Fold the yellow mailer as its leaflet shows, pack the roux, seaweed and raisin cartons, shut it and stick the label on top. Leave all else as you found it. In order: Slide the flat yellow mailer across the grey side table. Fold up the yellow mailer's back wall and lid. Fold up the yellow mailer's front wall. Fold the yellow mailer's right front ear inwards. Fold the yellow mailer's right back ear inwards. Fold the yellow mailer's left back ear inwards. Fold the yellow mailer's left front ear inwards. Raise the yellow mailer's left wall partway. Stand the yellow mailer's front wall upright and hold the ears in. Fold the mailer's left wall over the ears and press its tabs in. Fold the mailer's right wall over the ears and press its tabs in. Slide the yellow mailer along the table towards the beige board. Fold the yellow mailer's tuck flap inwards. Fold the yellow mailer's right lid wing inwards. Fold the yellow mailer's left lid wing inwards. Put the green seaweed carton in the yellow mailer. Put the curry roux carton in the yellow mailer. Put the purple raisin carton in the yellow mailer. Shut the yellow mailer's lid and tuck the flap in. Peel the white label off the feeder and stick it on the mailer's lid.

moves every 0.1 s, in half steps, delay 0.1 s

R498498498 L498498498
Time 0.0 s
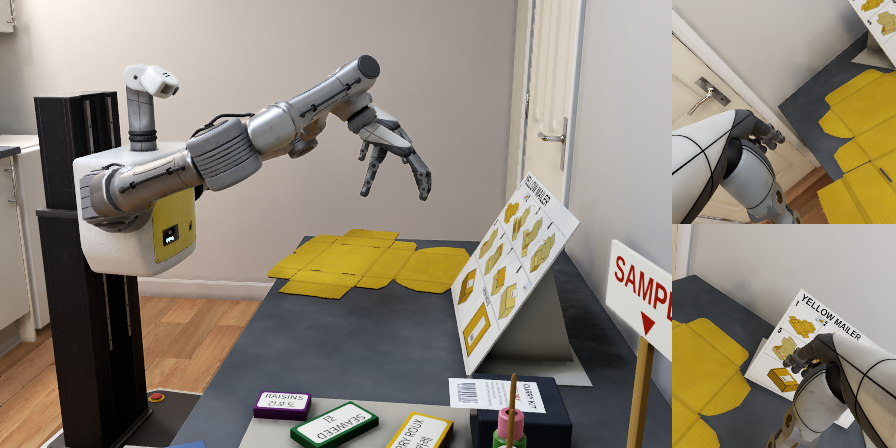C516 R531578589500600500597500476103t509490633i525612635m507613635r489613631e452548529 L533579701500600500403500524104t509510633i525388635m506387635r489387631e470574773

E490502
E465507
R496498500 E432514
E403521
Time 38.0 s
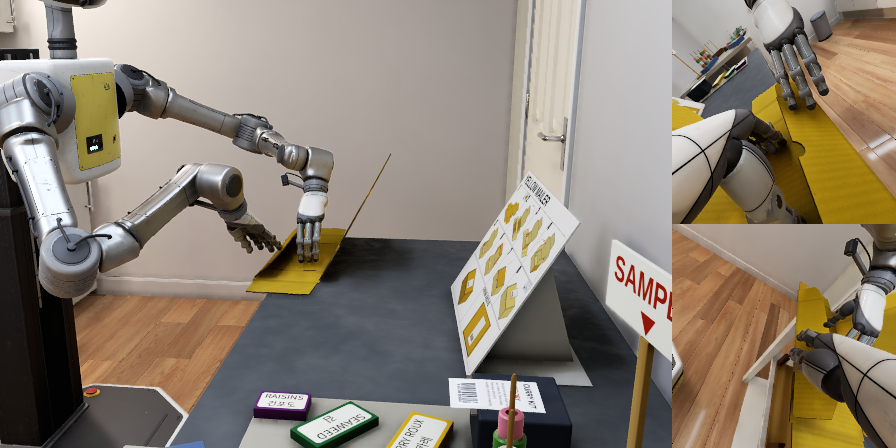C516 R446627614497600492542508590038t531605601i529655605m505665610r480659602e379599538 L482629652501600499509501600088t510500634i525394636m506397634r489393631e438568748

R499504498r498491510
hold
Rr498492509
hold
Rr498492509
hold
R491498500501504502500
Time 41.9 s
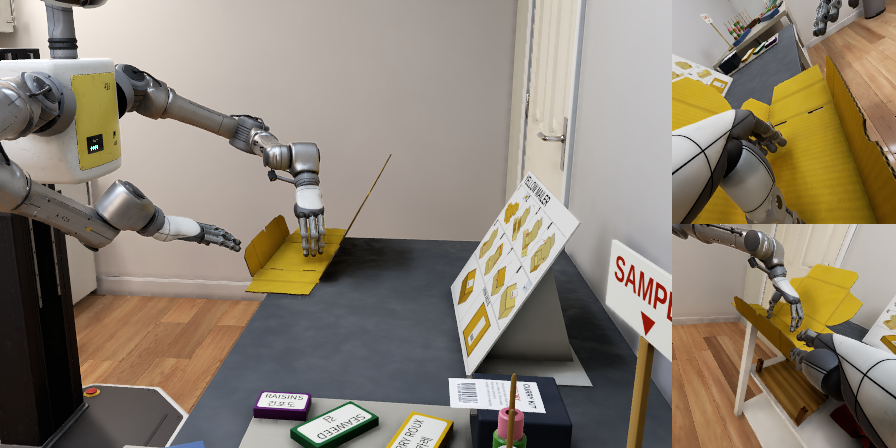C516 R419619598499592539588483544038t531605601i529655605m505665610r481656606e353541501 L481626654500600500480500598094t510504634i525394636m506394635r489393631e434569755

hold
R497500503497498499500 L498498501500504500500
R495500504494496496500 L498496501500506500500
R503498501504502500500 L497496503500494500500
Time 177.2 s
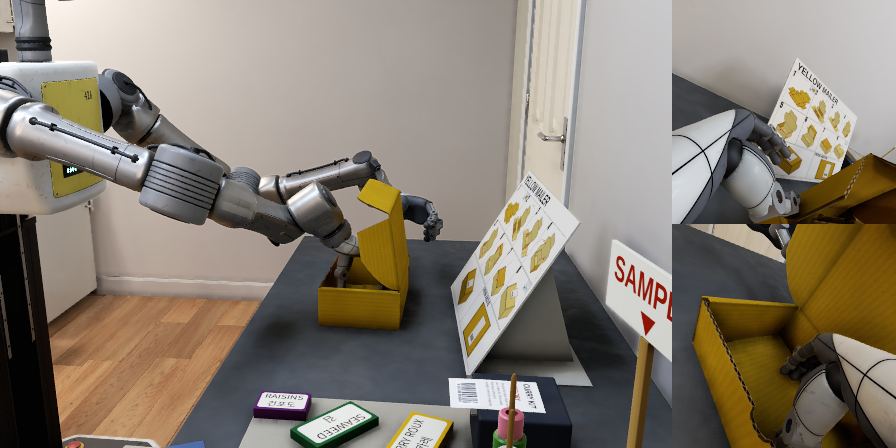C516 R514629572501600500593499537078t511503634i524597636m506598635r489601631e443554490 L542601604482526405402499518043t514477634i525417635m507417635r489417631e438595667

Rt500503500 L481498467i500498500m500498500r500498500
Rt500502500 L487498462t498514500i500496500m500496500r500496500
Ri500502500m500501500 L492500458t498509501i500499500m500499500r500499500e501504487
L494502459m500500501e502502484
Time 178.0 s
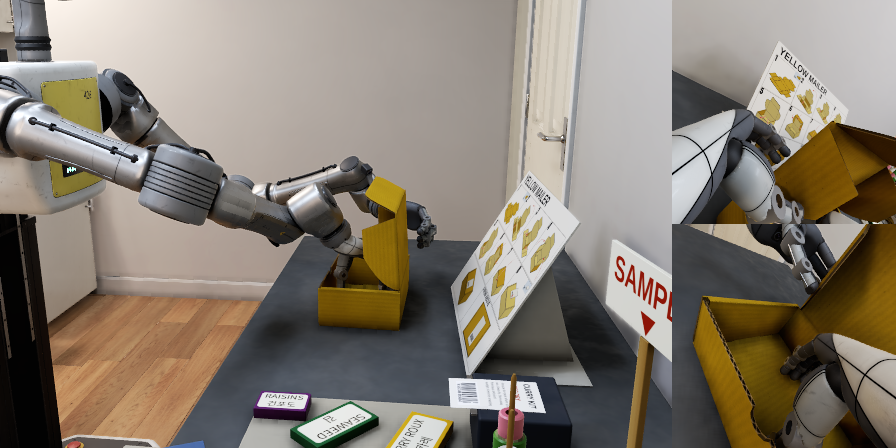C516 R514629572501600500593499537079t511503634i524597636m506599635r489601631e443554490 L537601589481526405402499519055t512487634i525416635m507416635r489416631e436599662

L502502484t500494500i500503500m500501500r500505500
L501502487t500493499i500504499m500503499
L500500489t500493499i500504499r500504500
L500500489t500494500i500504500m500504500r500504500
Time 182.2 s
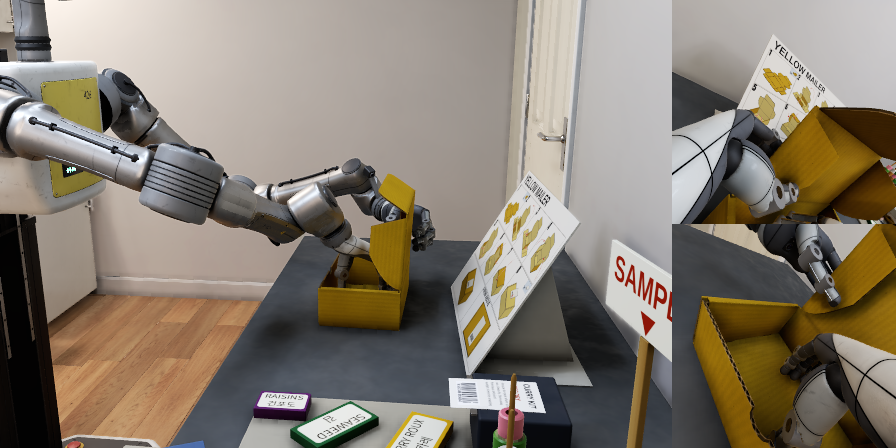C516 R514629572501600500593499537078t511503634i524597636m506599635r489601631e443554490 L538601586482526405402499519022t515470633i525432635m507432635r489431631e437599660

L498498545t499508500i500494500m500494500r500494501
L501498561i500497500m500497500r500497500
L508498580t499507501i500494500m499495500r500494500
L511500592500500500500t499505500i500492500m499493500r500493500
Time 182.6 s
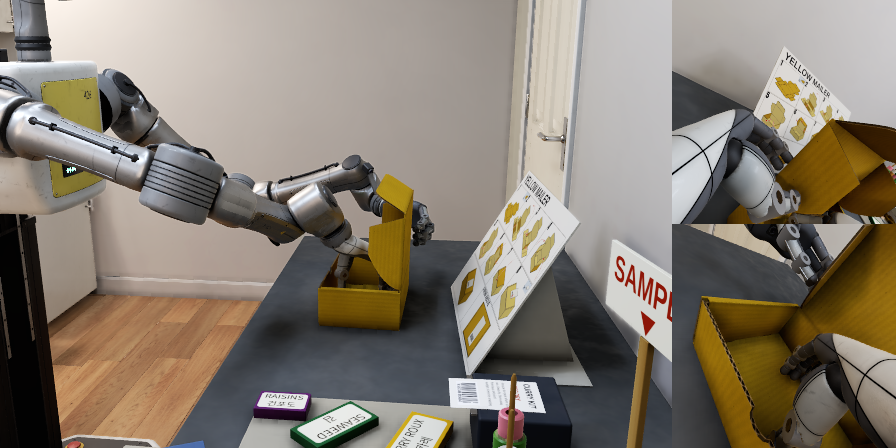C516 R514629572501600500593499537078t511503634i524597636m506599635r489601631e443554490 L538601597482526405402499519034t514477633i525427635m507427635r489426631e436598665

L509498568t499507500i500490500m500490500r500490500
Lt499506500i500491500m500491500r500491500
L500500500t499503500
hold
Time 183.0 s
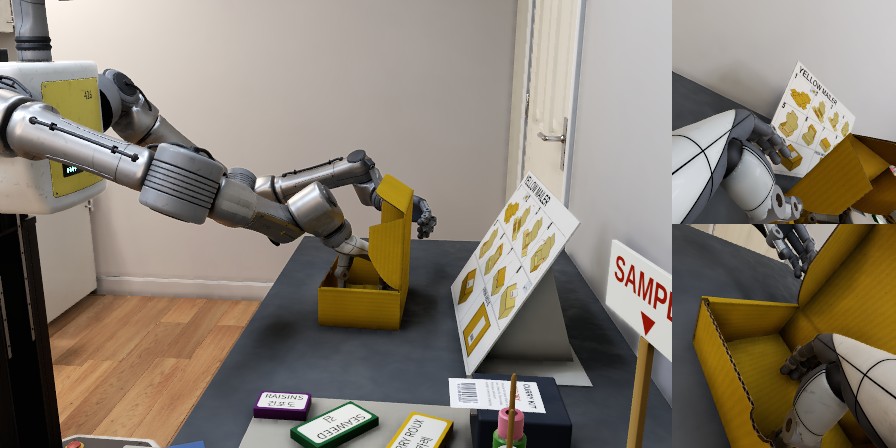C516 R514629572501600500593499537078t511503634i524597636m506599635r489601631e443554490 L539601608482526405402499519053t513485634i525415635m506415635r488415632e436596670

Lm500499500
hold
L501500497
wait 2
R496498495 L488498508506512493500t500499500i500501500m500501500r500501500
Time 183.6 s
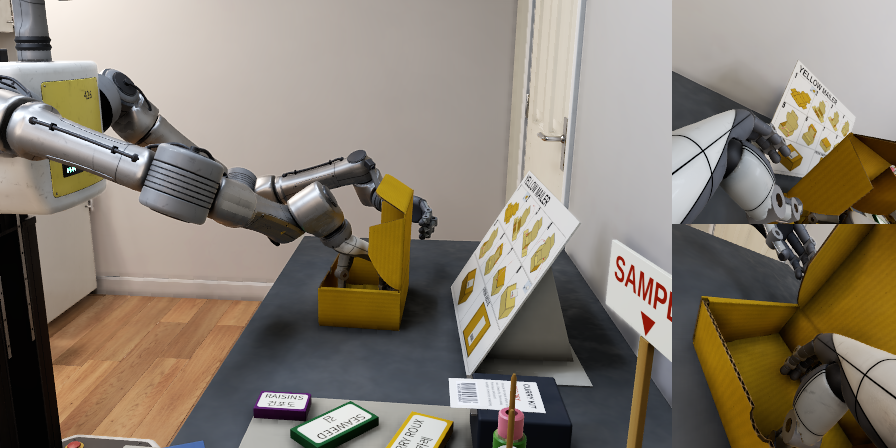C516 R514629572501600500593499537078t511503634i524597636m506599635r489601631e443554490 L540601608482526405402499519053t513484634i525415635m506414635r488414632e436595670

R497472497 L477496517510526484500t500495500i500502500r500504500
R497434499t500498500i500501500m500500501e507452490 L472490521513532481500t501481498i499510499m500505499
R490410498i500499500m500498501r500498500e507436486 L469488523516532482500t500498500i500502500m500502500r500502500
R479412492500508500500t500498499i500501500m500499500e500444480 L467488519516532482500t500499500i500503500m500504500r500504500
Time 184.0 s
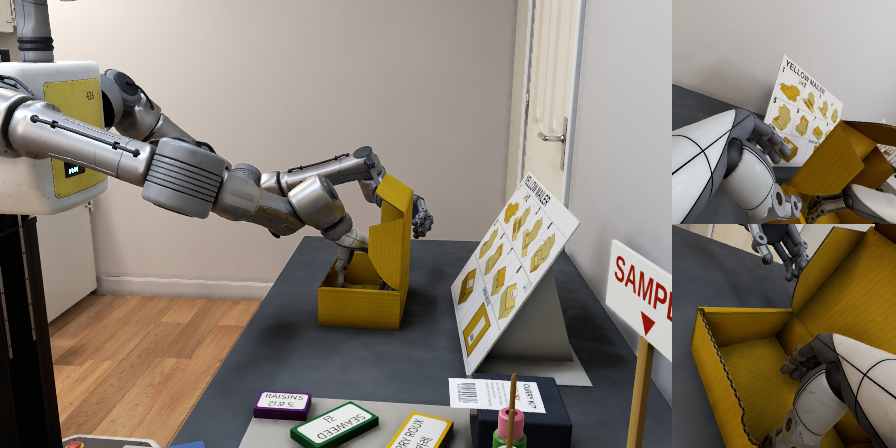C516 R514623571500600500593500537079t511504635i524599636m506599635r489601631e443549489 L536601611471534411406506533045t514478634i525418635m506416635r489417632e439592672

R468426484500516500500t500510500i500494500m500496500r500498500e497458479 L469492518513532481500t499503501i500502501m500504501r500505500
R460448474500524500500t500498500i500499500m500499500 L473494514507528477500
R450470463501532502500t500500499 L475498509504524474500t500494500i500503500m500501500
R449480451501534502500t500497499 L477498504499520470500t502480495i499511497m500506498r500501500
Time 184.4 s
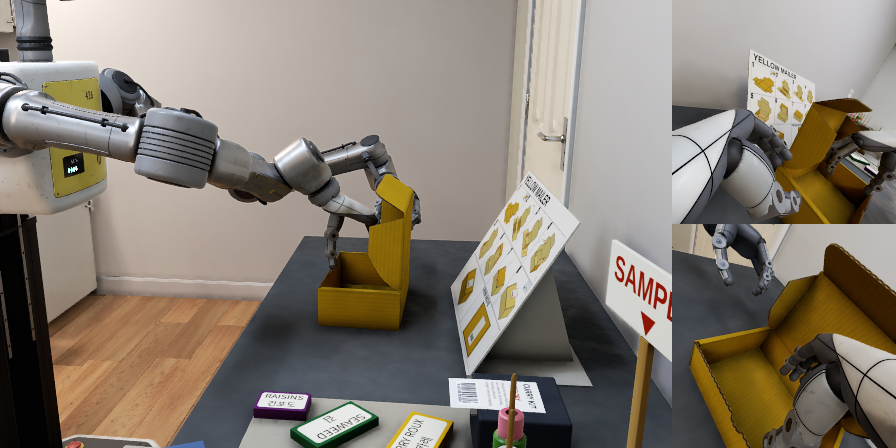C516 R507607567501600500597499523075t511505635i524596636m506597635r489599631e441539481 L529600616458548423419518556038t514476634i524423636m506421635r489422632e443585674

R452486436498532501500 L478502501494516468500t500499500i500502500m500503500r500501500
R458494416498530501500e467496447 L479504498491514467500t499499500i500502500m500502500r500501500
R465498402498528501500e459494437 L481504497489514466500t498509502i501496501m500499501r500502500
R468498394501528502500e453492434 L481504497489514466500m500501500
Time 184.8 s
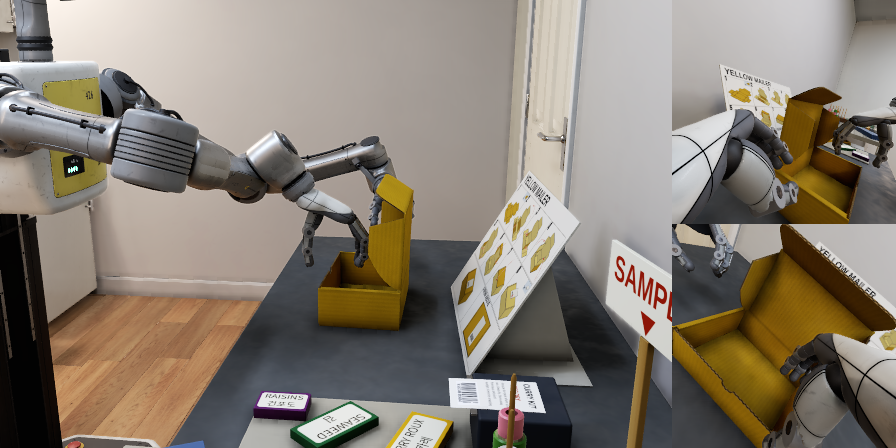C516 R498604555501600500600499502077t511504633i524597636m506597636r489599631e436538472 L525601617461555426431536563027t515469633i524427635m506425635r489423631e442587674

R470500391501528502500t500501501r500499500e448490433 L481506497491514467500t500502500i500499500r500502500
R479496391500528500500 L480504500491514467500t500498500i500501500m500501500
R487496389500530500500t500501500i500499500m500499500r500499500 L480504500489514466500t501490498i500505499m500501499r500501500
R496496388502534499500t500505500i500498500r500499500 L481504497489514466500t500499500i500501500m500501500r500501500
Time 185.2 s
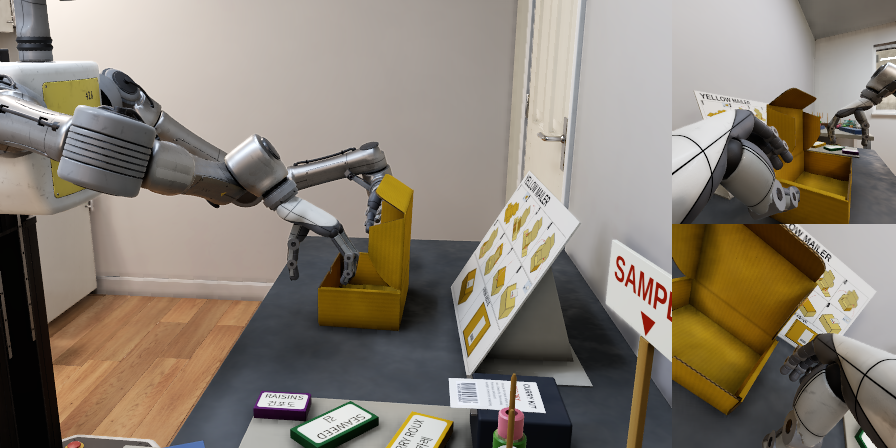C516 R492603529501600501598499479076t511505634i524597636m506597636r489598631e422536455 L522603617469559425453559566029t515471634i525426635m506425635r489426631e441589672

R502498387502536499500t500499500i500499500r500499500e456486461 L481504497490514467500t500494499i500503500m500503500r500502500
R504496388502536499500t500501500r500499500 L480504500490514467500t499504502i500498501m500500501
R505494390504536498500i500499500m500499500r500498500 L481504502491514465500t499503501
R505494390504536498500t500504500 L480504500491514465500t500496499i500503499m500502499r500501500
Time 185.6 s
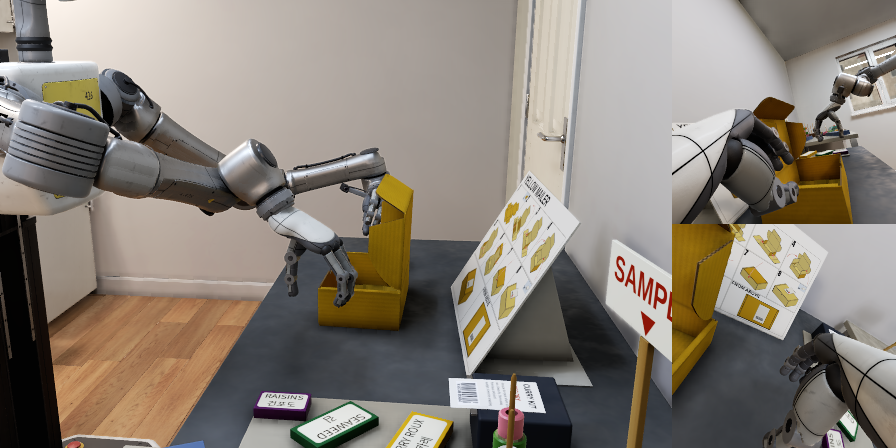C516 R493603505502600503589499454074t511506634i524596636m506596636r489597631e411533446 L518604616477560423477573564024t515468634i525428635m506427635r489427631e441591670

R507494389501534497500t500512500i500494500m500496500e468488477 L480504500490516467500t500499500i500501500m500501500r500501500
R507496389501534497500t500499500i501500500m501500500e472486482 L480506500490516467500t500497500i500502500m500501500r500501500
R508498391504532498500t500506500i500496500m500497500r500499500 L483504501492514468500t500491498i499504499m500502500
R509504393502526499500t499495500i500501500m500500499 L489502500495508480500t502482494i499510497m500506498
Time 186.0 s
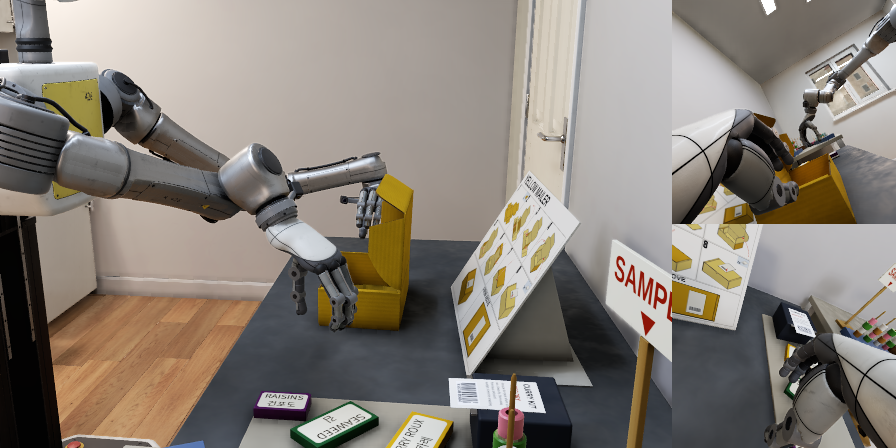C516 R495602480504600505574500432066t512511634i525593636m506594636r489595631e403530441 L515606616484559421504581559022t516467634i525429635m506428635r489428631e442590668

R512510396499518498500t500498500r500498500 L494500501t499504500i500499500m500501500
R519520395i500501500 Lt498510503
R521524405499502498500m500500501e494504496 L498498501500500500500i501494502
R511514442e497504499
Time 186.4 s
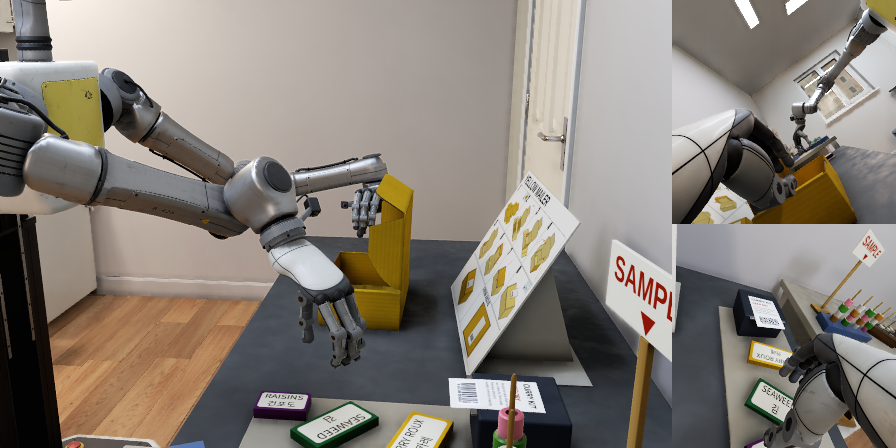C516 R499606457505600505566501425068t512509634i525593636m506594635r489594631e399531439 L514606616485559420510581558020t516466634i525430635m506430635r489429631e442590668

R503502481e501506502
hold
hold
hold
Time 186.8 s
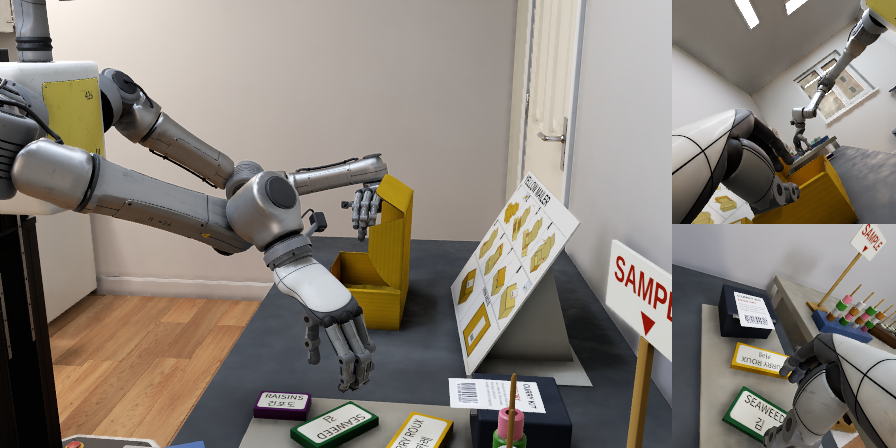C516 R500607452506600505566500425068t512509634i525593636m506593636r489593631e398531438 L514606616485559420510581558023t515469635i525430635m506429635r489429631e442590668

hold
L496498502
L495496502
hold
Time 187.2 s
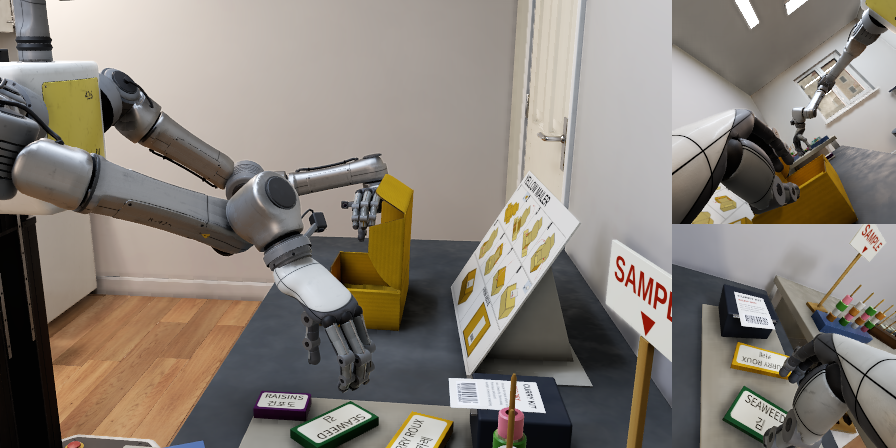C516 R500607452506600505566500425068t512509634i525593636m506593636r489593631e398532438 L514606616485559420510581558023t515469635i525430635m506429635r489429631e442590668

hold
L496498502
hold
R498512501
R497540499
R497558499
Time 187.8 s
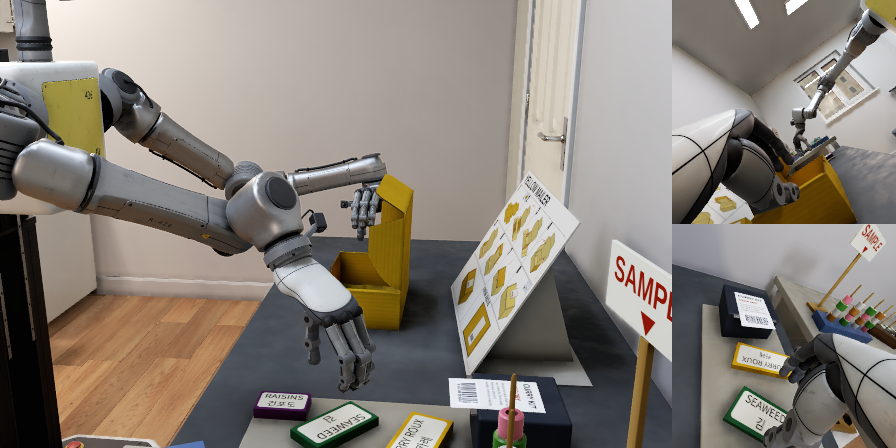C516 R500609452506600505566500425068t512509634i525593636m506593636r489593631e399534439 L514606616485559420510581558023t515469635i525430635m506429635r489429631e442590668

R497560499
R497550499
R498542501e510524508
R498534501e510518508
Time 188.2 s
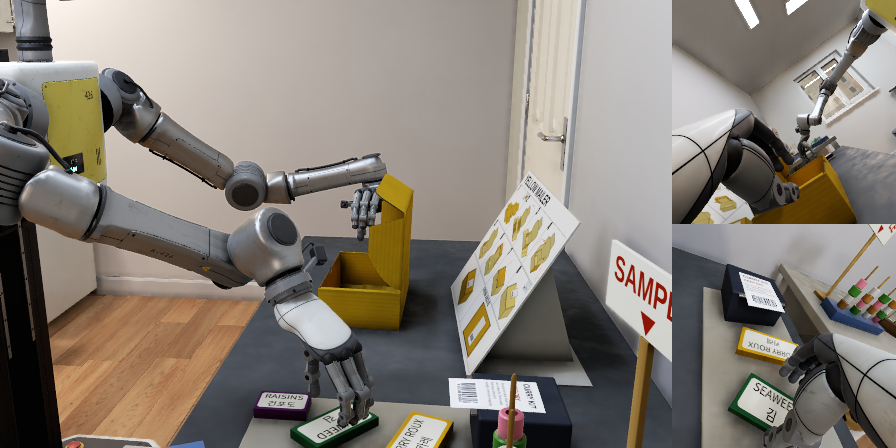C516 R500622452506600505566500425068t512509634i525593636m506593636r489593631e400540440 L514606616485559420510581558023t515469635i525430635m506429635r489429631e442590668

R498528501
R498518501
R498506501
hold
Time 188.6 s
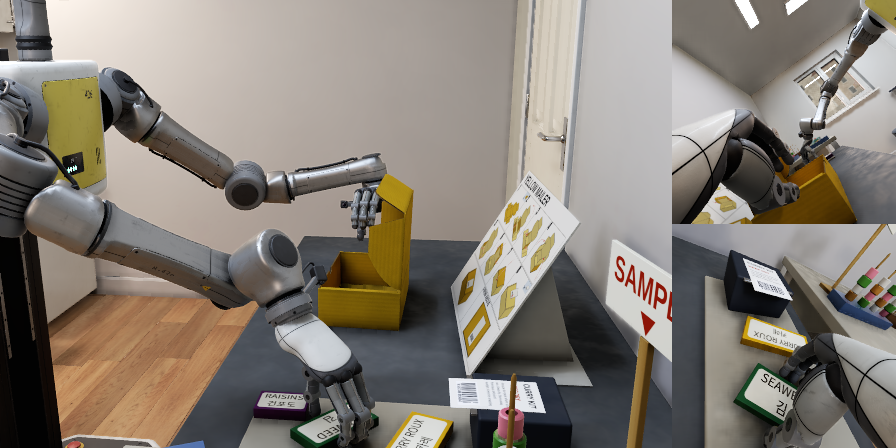C516 R500627452506600505566500425067t512509634i525593636m506593636r489593631e401543441 L514606616485559420510581558023t515469635i525430635m506429635r489429631e442590668

hold
Rt500502500i500497500m500497500r500498500
Ri500499500m500499500
Rt500507500i500496500m500497500r500498500
Rt500511499i500494500m500496499
Rt500511499m500495499
Rt499496500i500502500m501500500
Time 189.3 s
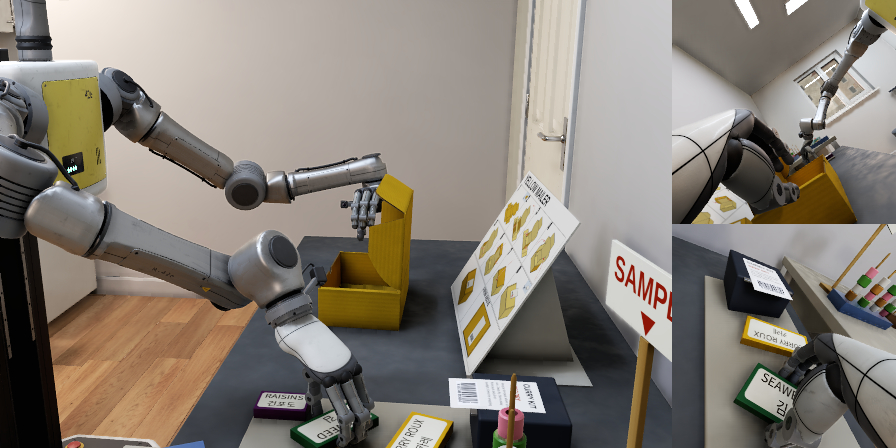C516 R500627452506600505566500425056t513517634i525588636m506590635r489591631e401543441 L514606616485559420510581558023t515469635i525430635m506429635r489429631e442590668

R498498501t500499500i500499500m500500501r500497500
Rt499496500i500499500m500499501
Rt500499500i500500499m500496500r500497500
Rt500503500i500499500m500498500r500497500
Rt501509499i500496500m500498499
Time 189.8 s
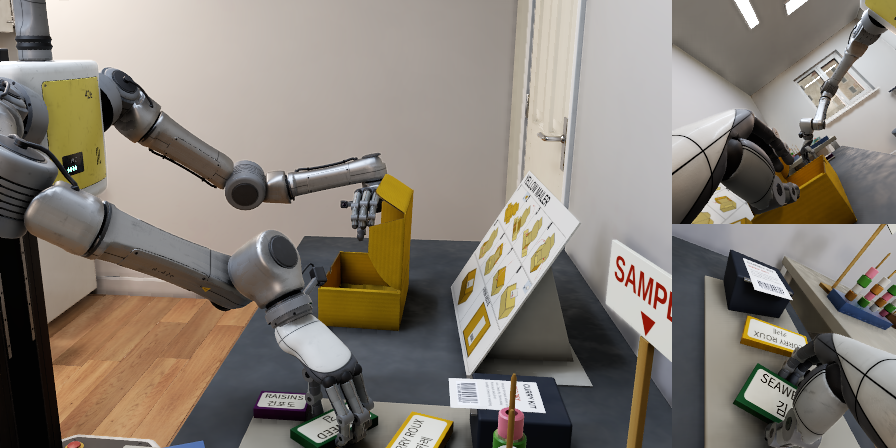C516 R500627452506600505566500425058t513514634i525588635m507588636r489588631e401543441 L514606616485559420510581558023t515469635i525430635m506429635r489429631e442590668

Rt501513498i500494500m500498499r500496500
Rt500511498m500497499r500498500
Rt500511499i499493500m500495500
Rt500511499i499493499r500498500
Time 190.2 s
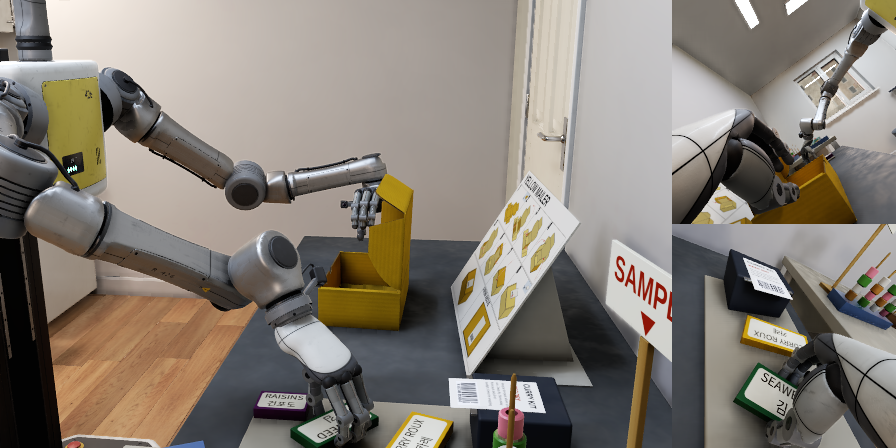C516 R500627452506600505566500425053t513517634i525587636m507587635r489587631e401543441 L514606616485559420510581558023t515469635i525430635m506429635r489429631e442590668

Rt500511499
Rt500511499i500494499m500496499
Rt500511499r500498500
Rt500512499
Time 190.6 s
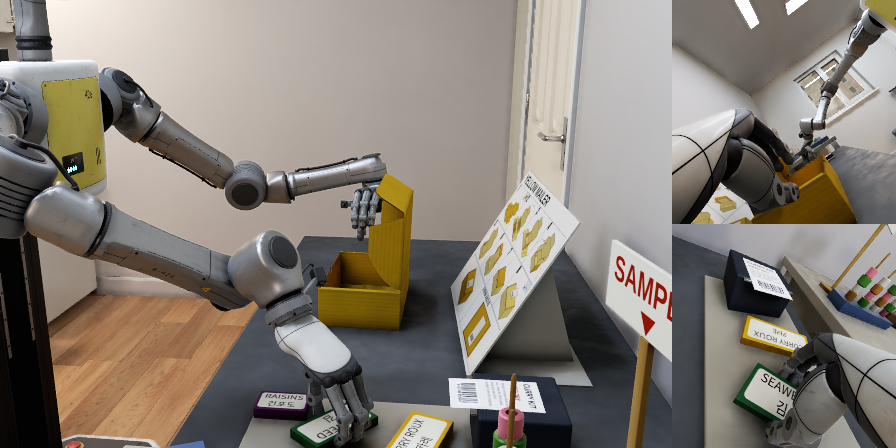C516 R500627452506600505566500425053t513517634i525586635m507586635r489587631e401543441 L514606616485559420510581558023t515469635i525430635m506429635r489429631e442590668

Rt500512499
Rt500512499
Rt500512499
Rt500512499
Rt500512499
Rt500512499
Rt500512499
R498496501t500512498
Rt500512498
Rt500512498
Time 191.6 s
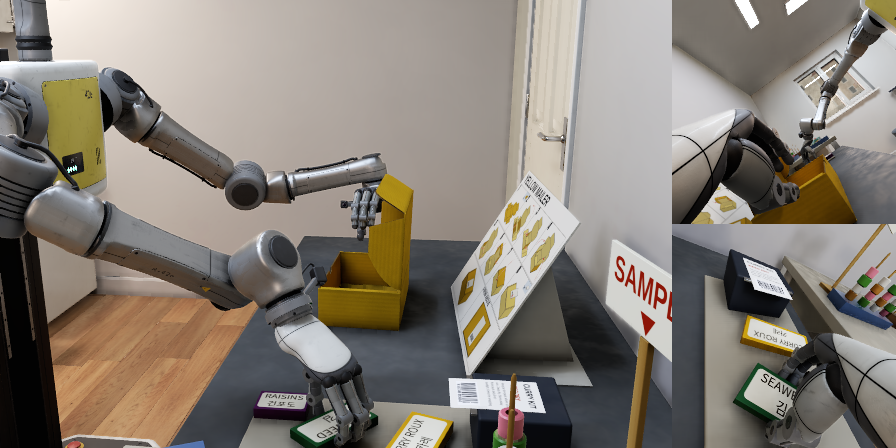C516 R500627452506600505566500425053t513517634i525586635m507586635r489587631e401543441 L514606616485559420510581558023t515469635i525430635m506429635r489429631e442590668

Rt500512499
R498494501t500512499
R498476501t500512499
R498454501t500512498m500497500
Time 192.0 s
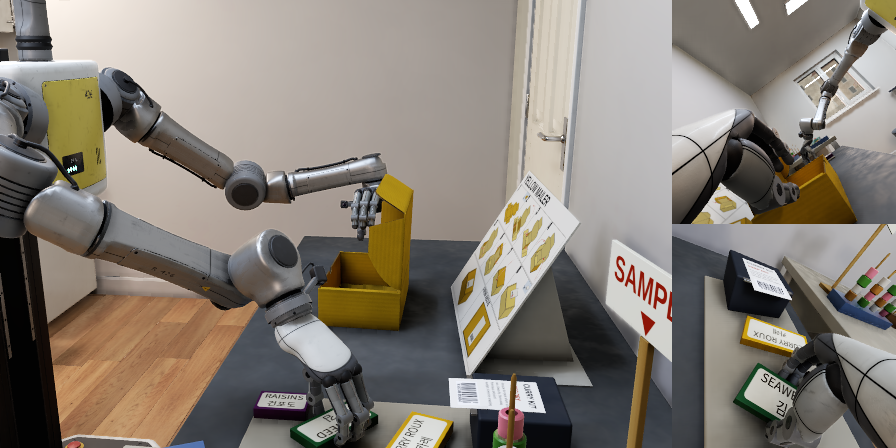C516 R500625452506600505566500425053t513517634i525586635m507586635r489587631e401542440 L514606616485559420510581558023t515469635i525430635m506429635r489429631e442590668

R496436502t500512498
R496428506t499512498
R493432519t499511498e504464498
R492438536t499511499
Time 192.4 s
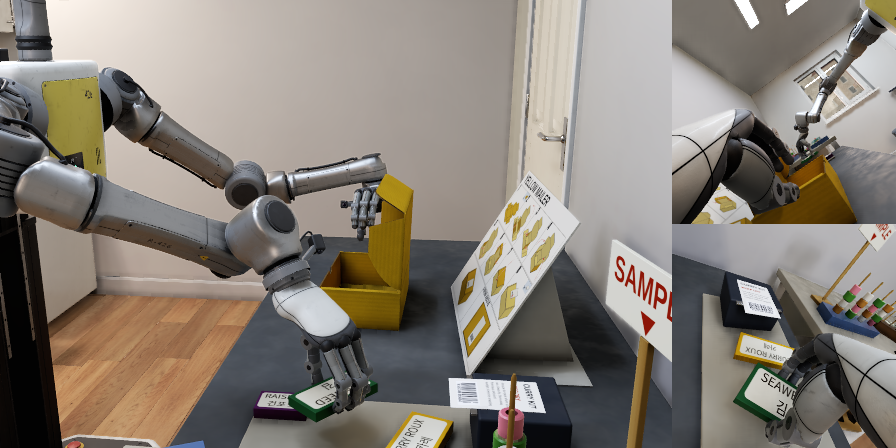C516 R499612453506600505566500425053t513517634i525586635m507587635r489587631e399534439 L514606616485559420510581558023t515469635i525430635m506429635r489429631e442590668

R484452562t499511499
R479466584t499511499
R478476598500494500500t499512498
R481486603501486502500t499512498e529500515
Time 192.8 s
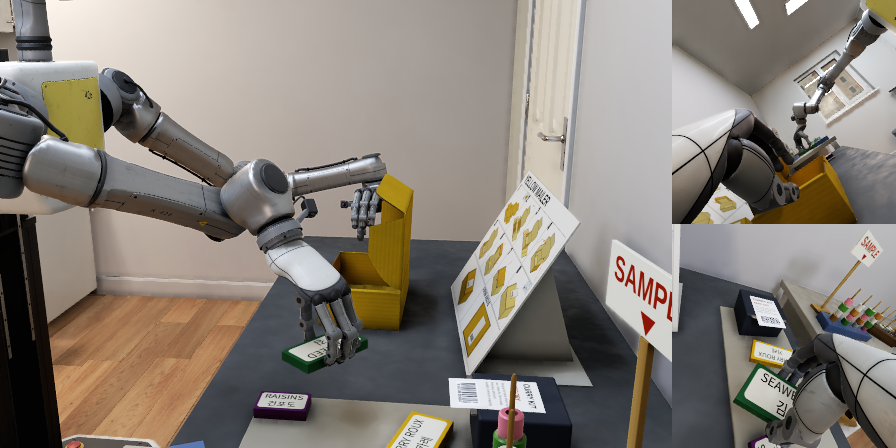C516 R496604470507600505567499426053t513517634i525586635m507587635r489587631e401532440 L514606616485559420510581558023t515469635i525430635m506429635r489429631e442590668

R485492608501476502500t499511498e537504518
R490496610500470500500t499511499e538506520
R490498610500468500500t499511499
R492498609501466502500t499511499
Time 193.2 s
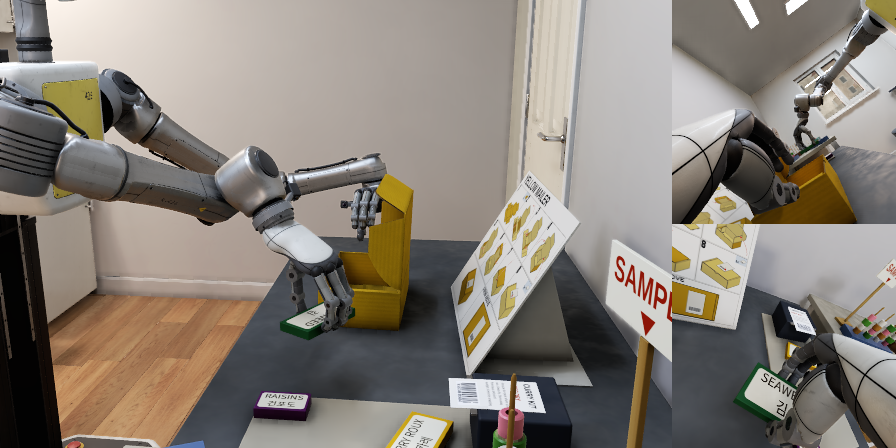C516 R494603490506600506579499438053t513517634i525586635m507587635r489587631e405532442 L514606616485559420510581558023t515469635i525430635m506429635r489429631e442591668

R491498607501464502500t499512499
R491500607502464499500t499512498
R492500609502466499500t499511498e544514535
R492500609501468502500t499511498e549508540
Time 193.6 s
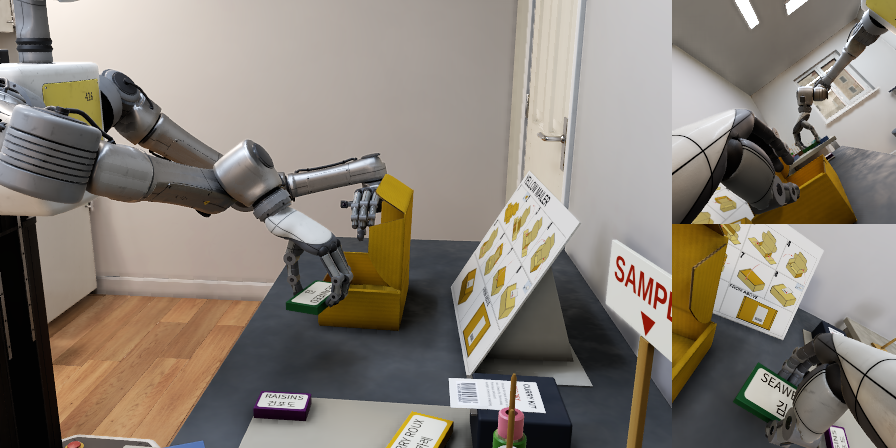C516 R492603514504600507592499461053t513517634i525586635m507587635r489587631e413535448 L514606617485559420510581558023t515469635i525430635m506429635r489429631e442591668

R496498607500470500500t499511499r500497499e551510545
R500500607502476499500t499511499e554514552
R508500606502486499500t499511499
R515502605500494500500t499512499r500498500
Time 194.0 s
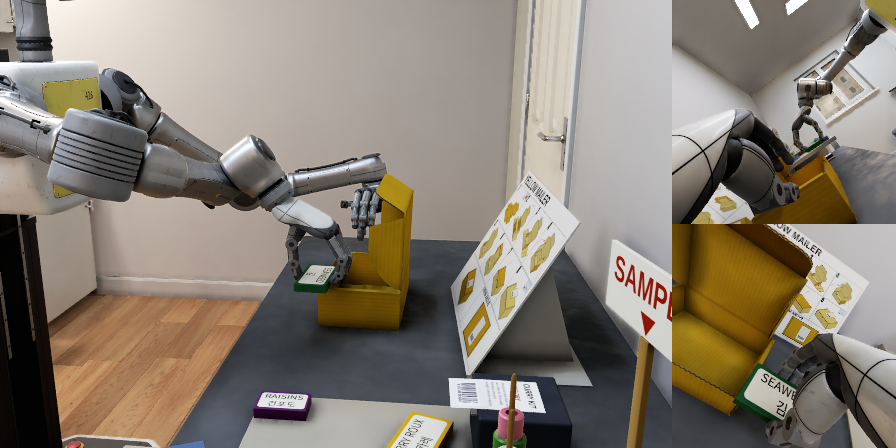C516 R492603537502600507598500480053t513517634i525586635m507586635r489586631e424537457 L514606617485559420510581558023t515469635i525430635m506429635r489429631e442590668

R519502605t499512499
R523502604t499512498e557518586
R529504594502500499500t499512498e549512583
R538504579t499512498e543506581
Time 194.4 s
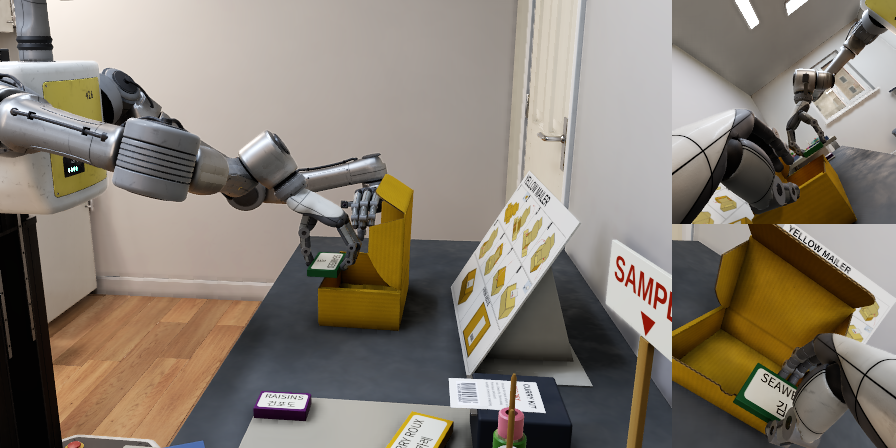C516 R498605562501600507598500482053t513517634i525586635m507586635r489586631e440542480 L514606617485559420510581558023t515469635i525430635m506429635r489429631e442590668

R551510556t498511499
R562516536t498511499
R558532518t498511499
R546548505t498512498
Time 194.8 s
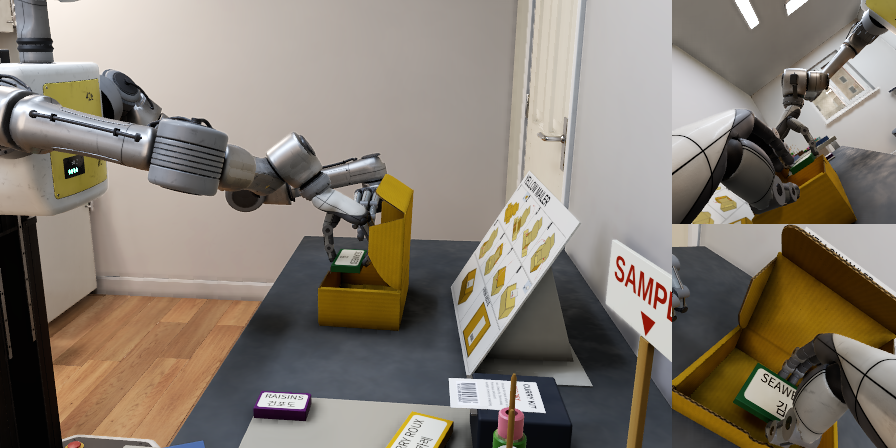C516 R510609572501600507598501482053t513517634i525586635m507586635r489586631e446545493 L514606617485559420510581558023t515469635i525430635m506429635r489429631e441591668

R531560497t498512498
R517562494t498512498e497538517
R507554492t498511498e498530514
R502544495t498511499
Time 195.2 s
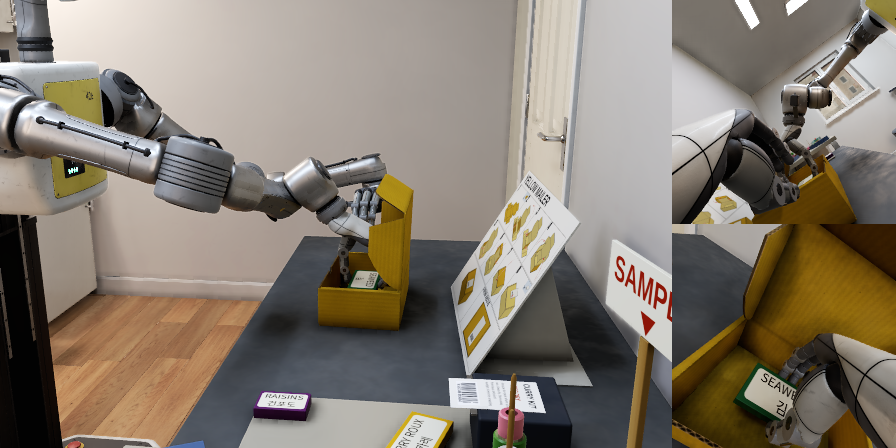C516 R516622572501600507598500482053t513517634i525586635m507586635r489586631e446552497 L514606617485559420510581558023t515469635i525430635m506429635r489429631e441590668

R500536496t498512499
R498530496t498512499
R498518496t498512498
Rt498512498
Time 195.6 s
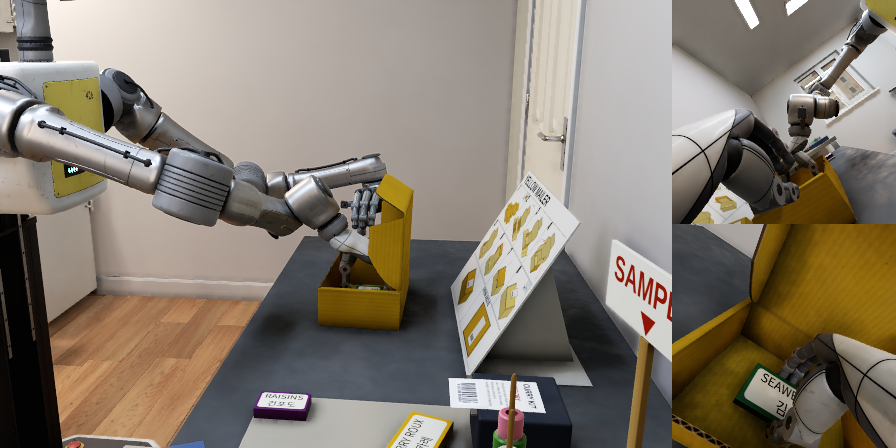C516 R516629572501600507598500482053t513517634i525586635m507586635r489586631e445557497 L514606617485559420510581558023t515469635i525430635m506429635r489429631e441590668

Rt498512498
Rt498511498
Rt498511498
Rt498512499
R497498497t498512499
Rt498512499
R497498497t498512498
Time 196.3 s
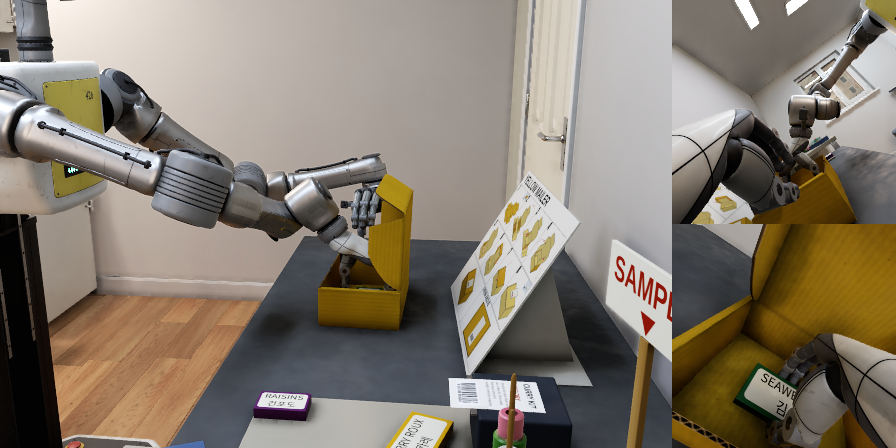C516 R516629572502600507598500482053t513517634i525586635m507586635r489586631e444557497 L514606617485559420510581558023t515469635i525430635m506429635r489429631e442590668

Rt498512498
Rt498512498
Rt498511498
Rt498511498
Rt498511499
Rt499506500i500497500m500498500r500499500
Rt500500501i500501500m500499500r500500501
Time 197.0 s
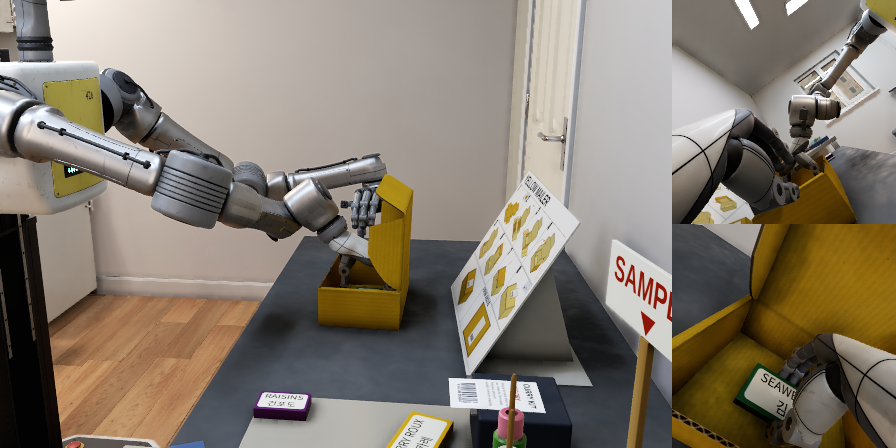C516 R516629572502600507598500482053t513517634i525586635m507586635r489586631e444557497 L514606617485559420510581558023t515469635i525430635m506429635r489429631e442590668

Rt500499500m500501500r500501500
Ri500501500r500501500
Rt500500499i500501500m500502500r500502499
Rt500499500i500502500m500502500
Rt500497500i500504500m500504500r500504500
Rt499496500m500505500
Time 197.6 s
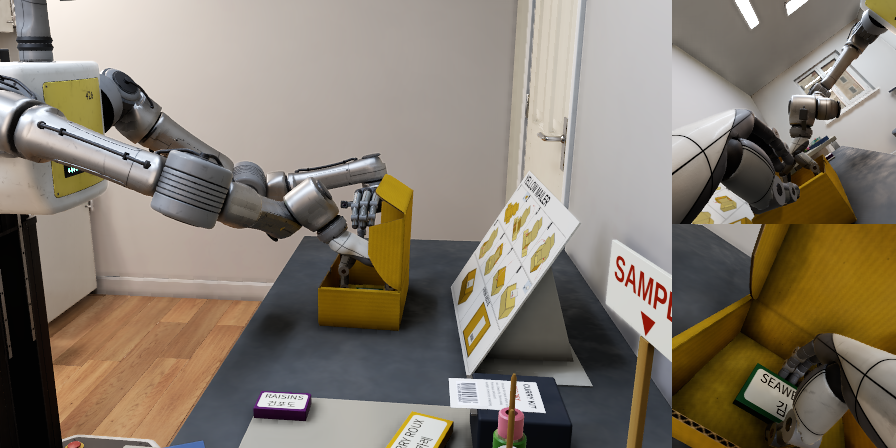C516 R516629572502600507598500482057t513514634i525588635m507588635r489589631e444557497 L514606617485559420510581558023t515469635i525430635m506429635r489429631e442590668

Rt500498500i500502500
Rt500499500m500502500
Rt500497500i500502500m500503500r500502500
Ri500503500r500503500
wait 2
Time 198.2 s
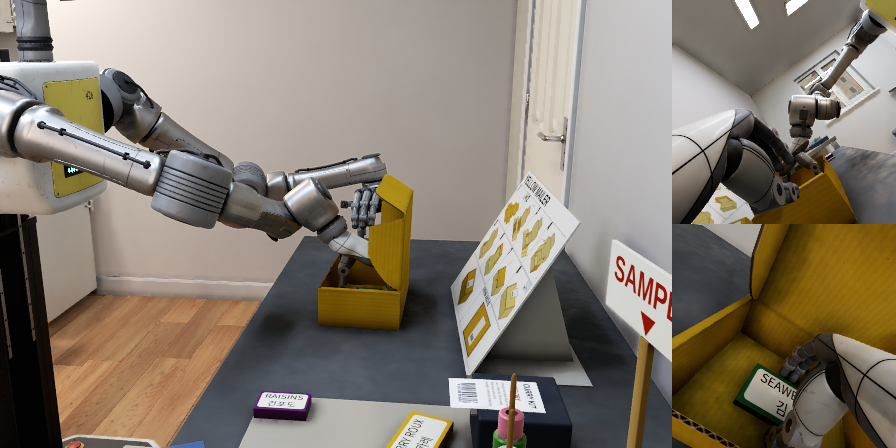C516 R516629572502600508598500482068t512509634i525593635m507594635r489594631e444557497 L514606617485559420510581558023t515469635i525430635m506429635r489429631e442590668

R497482497t500498500i500502500m500501500r500502500
R493452499
R487428499t500497500i500502500m500502500r500502500e508456488
R478416499
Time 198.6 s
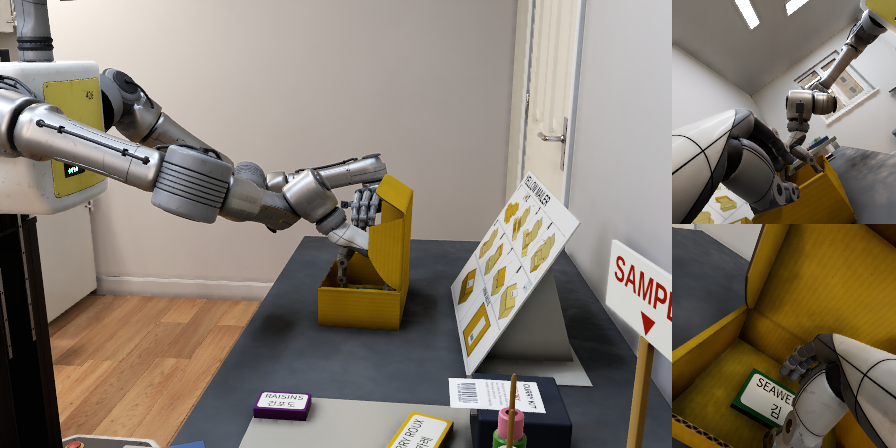C516 R514620572502600508598500482072t511507634i525595635m507596635r489596631e445552495 L514606617485559420510581558023t515469635i525430635m506429635r489429631e441590668

R461420496t500497500i500502500m500502500r500502500
R442434489r500502500
R432454471t500497500i500503500m500502500r500503500e486472454
R436472450e478476442
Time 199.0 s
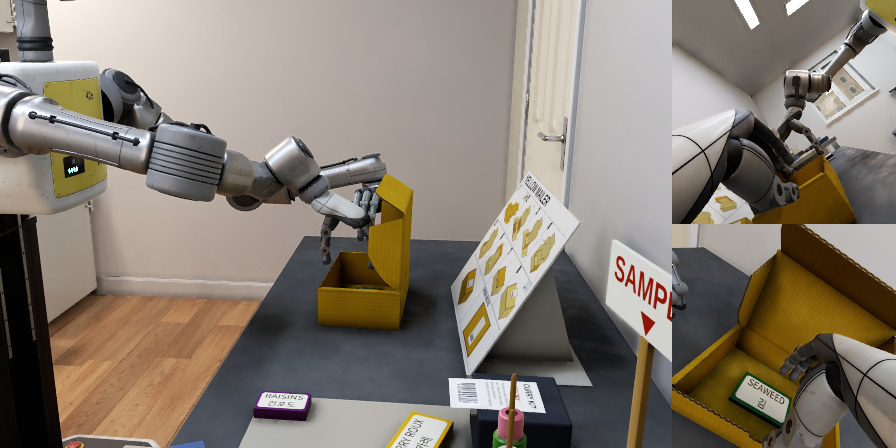C516 R504606569502600508598499482077t511504634i525597635m507598635r489598631e443544487 L514606617485559420510581558023t515469635i525430635m506429635r489429631e442590668

R447484425t500498500i500503500m500503500r500503500
R462494405
R472496394t500498500i500502500m499503500r500502500
R477498392e440482415
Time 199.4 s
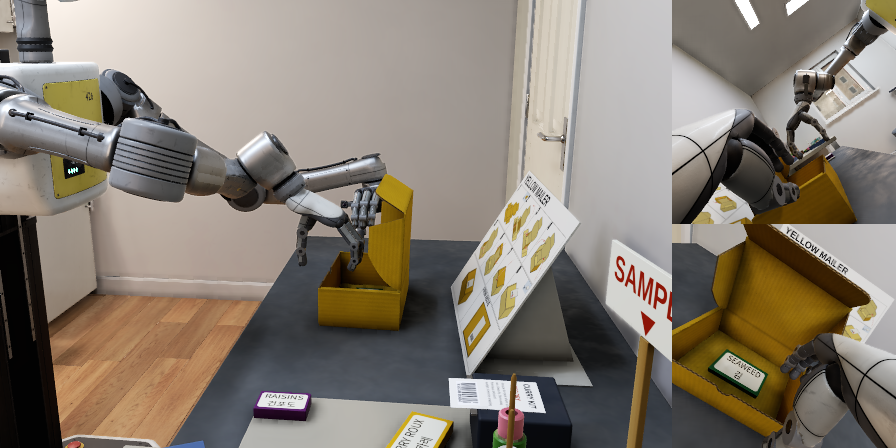C516 R495604550502600508598499482082t511502634i525600635m507601635r489601631e434541469 L514606617485559420510581558023t515469635i525430635m506429635r489429631e442591668

R482496392t500497500i500502500m500502500r500502500e439478424
R489496393500504500500e437478429
R497498392500508500500t500497500i500503500m500502500r500503500
R506496392497508499500r500502500
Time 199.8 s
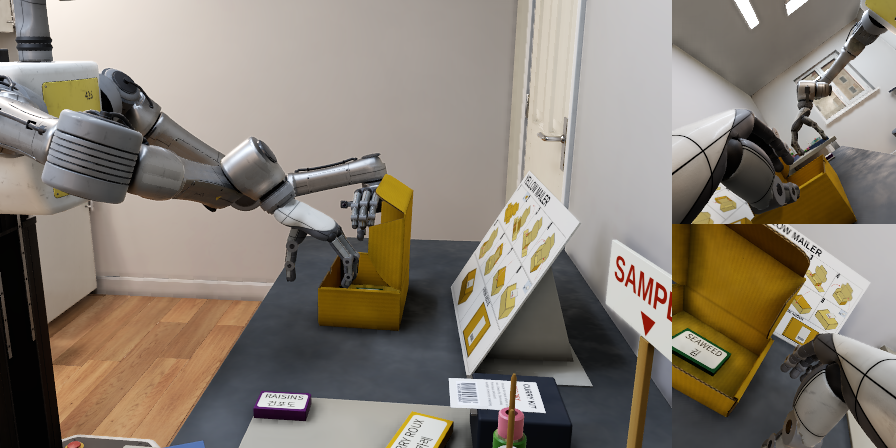C516 R493604527503600508598499479087t510499634i525603635m507603635r489603631e420537453 L514606617485559420510581558023t515469635i525430635m506429635r489429631e442591668

R513496393497510499500t500498500i500503500m500503500r500503500
R515496392499512498500m500502500e453486464
R515496392498512496500t500498500i500502500m500503500r500502500e455484468
R515496392498512496500e459486472
